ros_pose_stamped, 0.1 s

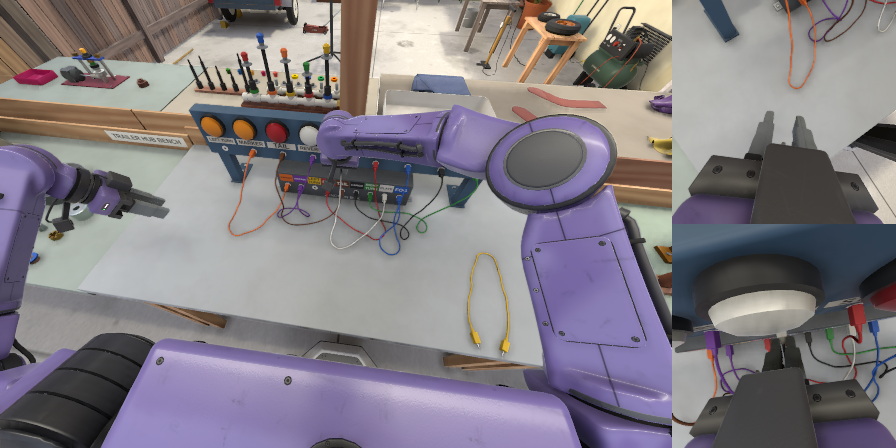R 625 53 163, 49 -1 -87, -2 -100 0, 9. L 405 489 186, 36 -35 -86, -71 -71 0, 29. Base. Head 7 56. Camera 114 8 624, 56 7 -83, 12 -99 0
right_pose: {position: {x: 0.6245, y: 0.0527, z: 0.1630}, orientation: {x: 0.967, y: -0.012, z: 0.254, w: 0.003}}
right_gripper: {position: 0.0085}
left_pose: {position: {x: 0.4049, y: 0.4886, z: 0.1857}, orientation: {x: 0.892, y: -0.369, z: 0.241, w: 0.098}}
left_gripper: {position: 0.0293}
base: {forward: 0.0000, left: 0.0000, turn_left: 0.000}
head: {pan: 0.123, tilt: 0.979}

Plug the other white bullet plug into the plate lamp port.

right_pose: {position: {x: 0.6359, y: 0.0519, z: 0.1618}, orientation: {x: 0.964, y: -0.011, z: 0.266, w: 0.004}}
right_gripper: {position: 0.0093}
left_pose: {position: {x: 0.4094, y: 0.4892, z: 0.1832}, orientation: {x: 0.893, y: -0.369, z: 0.239, w: 0.100}}
base: {forward: 0.0002, left: 0.0000, turn_left: 0.000}
